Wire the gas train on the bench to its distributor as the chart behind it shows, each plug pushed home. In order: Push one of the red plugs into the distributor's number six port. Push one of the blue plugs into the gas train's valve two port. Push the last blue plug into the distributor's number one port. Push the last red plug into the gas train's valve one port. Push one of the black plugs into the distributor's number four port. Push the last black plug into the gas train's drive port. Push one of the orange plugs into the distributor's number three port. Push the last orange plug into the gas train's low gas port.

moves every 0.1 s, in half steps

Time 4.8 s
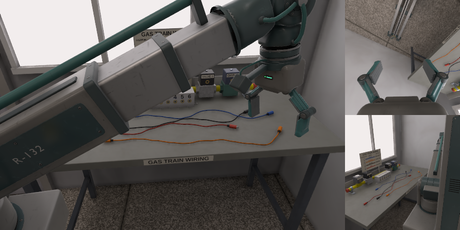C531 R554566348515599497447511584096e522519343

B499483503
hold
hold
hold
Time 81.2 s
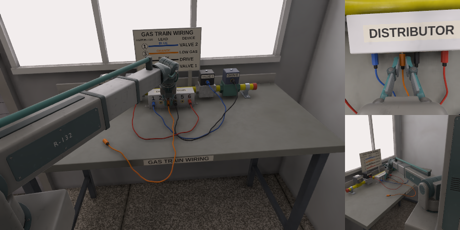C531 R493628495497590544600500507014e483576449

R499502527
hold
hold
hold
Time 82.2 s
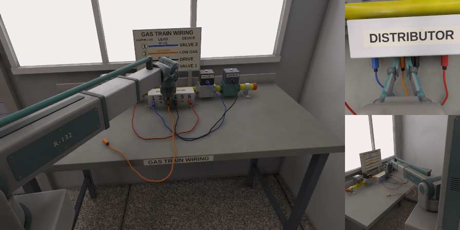C531 R493628497497590544600500507014e483577450

R499500498
hold
hold
R499500498500500500510
hold
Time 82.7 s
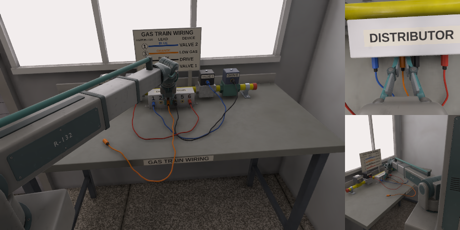C531 R493628497497589545600500507014e483577449

hold
hold
hold
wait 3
R502482491
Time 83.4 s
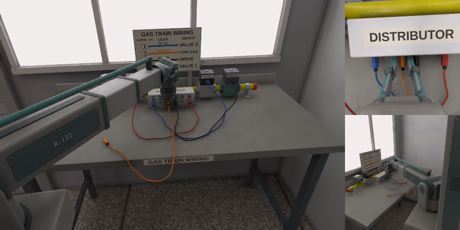C531 R493628497497589545600500507024e483577449

R501464481
R502440468
R502426462
R503426464
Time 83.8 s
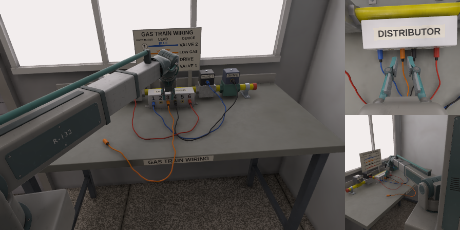C531 R493617491497589545600500507024e483569445

R502438468
R503458479
R503472487
R500486494
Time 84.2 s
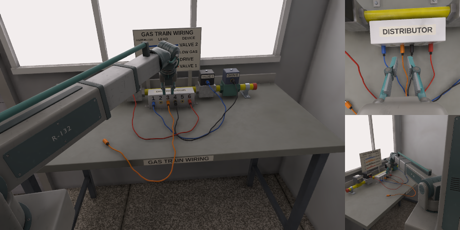C531 R494610487497589545600500507024e483561440

hold
hold
hold
hold
B499496502
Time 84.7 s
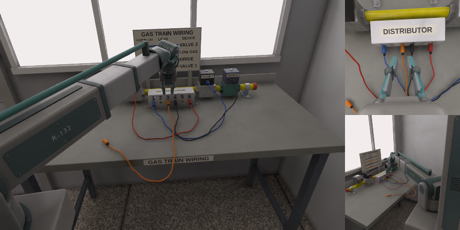C531 R493609487497589545600500507024e483560440

B499489506
B499481510
B497473513
B495465517
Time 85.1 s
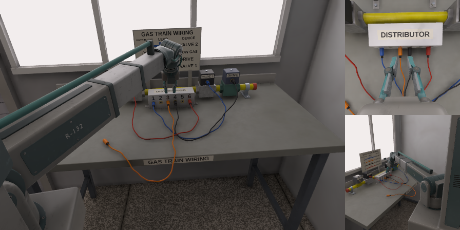C531 R496609490495589545599500511024e487560442

B495458521
B494452524
B491447527
B490442529
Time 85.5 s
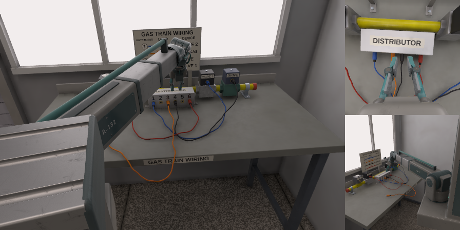C531 R504609497492589544598500518024e497560448

B488438531
B485435532
B484434533
B482433534
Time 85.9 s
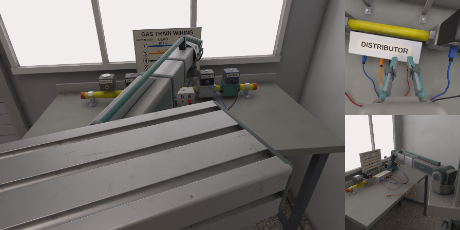C531 R514609505488589543596500528024e511560455

B480434534
B478435533
B477438532
B478441531
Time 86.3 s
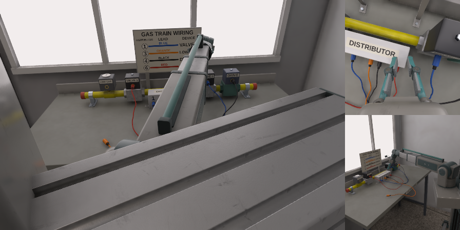C531 R523609510483589542593500538024e526560461

B478445530
B477451527
B479456524
B481462521
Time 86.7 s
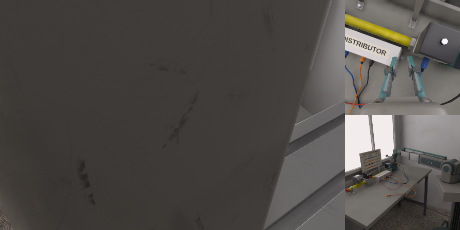C531 R530609512480589540589500545024e537560465

B483468518
B487475514
B490482510
B494489507
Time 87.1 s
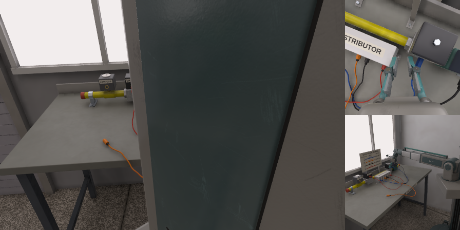C531 R533609513478589539587500548024e543560466

hold
hold
hold
hold
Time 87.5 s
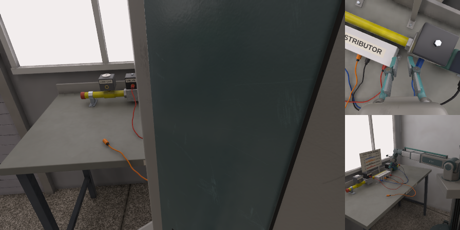C531 R533609513478589539587500549024e543560466

hold
hold
hold
R481500484500500500508
R458500466500498500500
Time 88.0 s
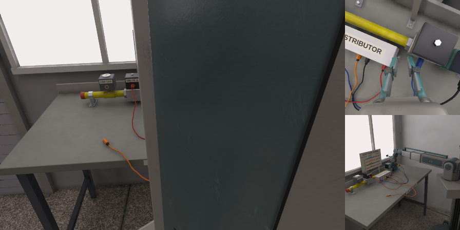C531 R532609513478589539587500549024e543560466

R431500442500496500500
R413500428
R403500420498496499500
R400500417498496499500
